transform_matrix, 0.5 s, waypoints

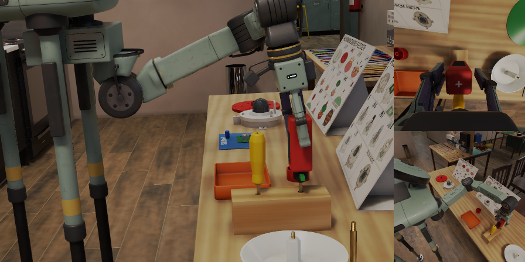R 630 -350 993, 17 1 -99, 3 -100 0, 66. Base. Camera 491 -1420 1291, -5 96 -26, 100 4 -6
matrix: 0.985 0.026 0.172 0.630 0.025 -1.000 0.006 -0.350 0.172 -0.001 -0.985 0.993; gripper: 0.066
base: 0.000 0.000 0.000

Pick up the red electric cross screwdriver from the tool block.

matrix: 0.984 0.026 0.178 0.633 0.027 -1.000 -0.003 -0.349 0.178 0.008 -0.984 0.978; gripper: 0.030
